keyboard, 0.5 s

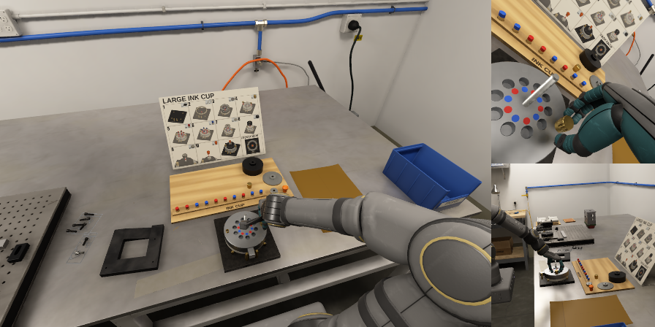R 56 587 417, 0 100 -1, -4 1 100, 24, tips 13 21 104, 20 58 106, 5 58 105. Base. Camera 660, 0 65 76, 100 0 0

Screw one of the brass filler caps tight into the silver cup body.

> d1 r1 w2 q52
